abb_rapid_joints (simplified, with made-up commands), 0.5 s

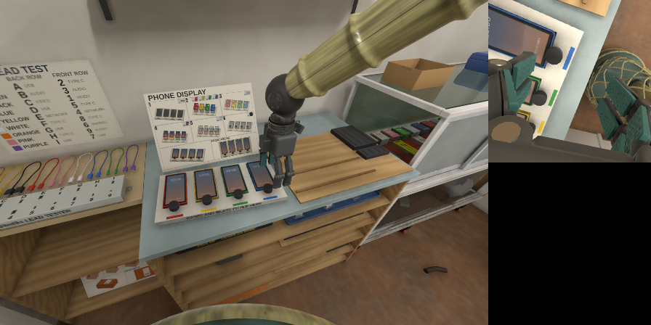R joints 157 17 30 125 -36 -47 120, 559 -86 994, 1 0 -100, -94 -33 -1, 86. Torso joints 532. Base. Camera 135 0 1390, 76 1 -65, 1 -100 0
MoveAbsJ [156.8,16.7,29.7,125.1,-35.6,-46.8,120.0], v10, fine, tool0;
g_MoveTo 86.3;
Set_torso [531.9];
Set_base [0.0,0.0,0.0];

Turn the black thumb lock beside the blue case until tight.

MoveAbsJ [161.6,19.0,30.9,126.8,-33.2,-51.1,119.4], v100, fine, tool0;
g_MoveTo 112.0;
Set_base [-0.2,0.1,0.0];
